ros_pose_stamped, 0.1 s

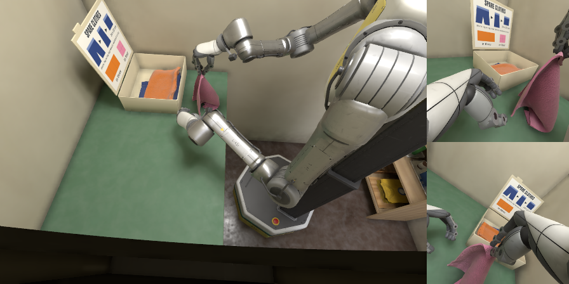R 591 62 1027, 15 8 -98, 88 45 17, 1, tips 16 36 134, 25 51 135, 2 54 137, -11 50 131. L 546 181 885, 14 -70 -70, -98 -20 0, 45, tips 14 -20 134, 25 -81 136, 6 -82 135, -11 -82 131. Base. Camera 163 632 1654, 26 -43 -87, -83 -56 3
right_pose: {position: {x: 0.5907, y: 0.0620, z: 1.0271}, orientation: {x: 0.521, y: 0.849, z: 0.074, w: 0.045}}
right_gripper: {position: 0.0007}
right_thumb: {thumb_x: 0.0162, thumb_y: 0.0359, thumb_z: 0.1340}
right_index: {index_x: 0.0248, index_y: 0.0514, index_z: 0.1348}
right_middle: {middle_x: 0.0017, middle_y: 0.0542, middle_z: 0.1368}
right_ring: {ring_x: -0.0114, ring_y: 0.0498, ring_z: 0.1306}
left_pose: {position: {x: 0.5461, y: 0.1812, z: 0.8849}, orientation: {x: 0.713, y: -0.585, z: 0.300, w: 0.245}}
left_gripper: {position: 0.0454}
left_thumb: {thumb_x: 0.0135, thumb_y: -0.0198, thumb_z: 0.1339}
left_index: {index_x: 0.0247, index_y: -0.0809, index_z: 0.1359}
left_middle: {middle_x: 0.0062, middle_y: -0.0818, middle_z: 0.1352}
left_ring: {ring_x: -0.0111, ring_y: -0.0819, ring_z: 0.1312}
base: {forward: 0.0000, left: 0.0000, turn_left: 0.000}

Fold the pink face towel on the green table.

right_pose: {position: {x: 0.5907, y: 0.0617, z: 1.0273}, orientation: {x: 0.520, y: 0.850, z: 0.074, w: 0.045}}
right_gripper: {position: 0.0000}
right_thumb: {thumb_x: 0.0202, thumb_y: 0.0683, thumb_z: 0.1198}
right_index: {index_x: 0.0195, index_y: 0.0342, index_z: 0.1261}
right_middle: {middle_x: 0.0053, middle_y: 0.0421, middle_z: 0.1300}
right_ring: {ring_x: -0.0112, ring_y: 0.0514, ring_z: 0.1314}
left_pose: {position: {x: 0.5446, y: 0.1697, z: 0.8708}, orientation: {x: 0.712, y: -0.565, z: 0.321, w: 0.264}}
left_gripper: {position: 0.0452}
left_thumb: {thumb_x: 0.0138, thumb_y: -0.0198, thumb_z: 0.1339}
left_index: {index_x: 0.0246, index_y: -0.0809, index_z: 0.1359}
left_middle: {middle_x: 0.0060, middle_y: -0.0816, middle_z: 0.1360}
left_ring: {ring_x: -0.0111, ring_y: -0.0816, ring_z: 0.1318}
base: {forward: -0.0001, left: -0.0001, turn_left: 0.000}
